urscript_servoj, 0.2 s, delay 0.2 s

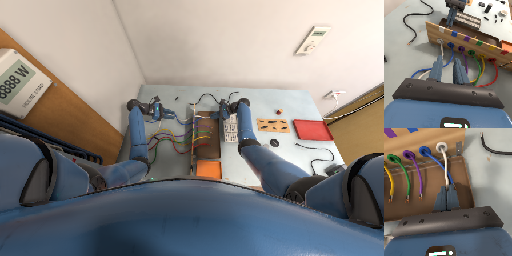R joints 7 29 54 47 -91 80, 597 -117 31, 0 73 -68, 100 0 0, 7. L joints 15 13 91 57 -101 100, 535 150 124, 17 -81 -57, -98 -20 0, 28. Torso joints 671. Base. Camera 94 3 798, 47 2 -88, 5 -100 0
servoj([0.1247, 0.5087, 0.9477, 0.8139, -1.5818, 1.4030]) # right
rq_move(237) # right
servoj([0.2677, 0.2227, 1.5928, 0.9934, -1.7610, 1.7407]) # left
rq_move(180) # left
set_torso([0.671])
set_base([0.000, 0.000, 0.0000])

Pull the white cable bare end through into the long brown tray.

servoj([0.1221, 0.5082, 0.9458, 0.8152, -1.5778, 1.4028]) # right
rq_move(201) # right
servoj([0.2677, 0.2228, 1.5918, 0.9932, -1.7604, 1.7402]) # left
